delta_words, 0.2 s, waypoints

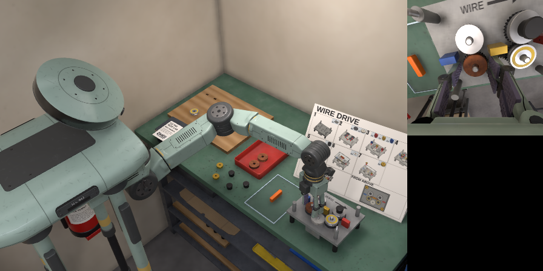R 242 1243 997, 0 100 0, 52 0 -86, 50. Camera 1335, -7 66 75, 99 10 0

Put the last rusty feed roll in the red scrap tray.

R right 0 close 17
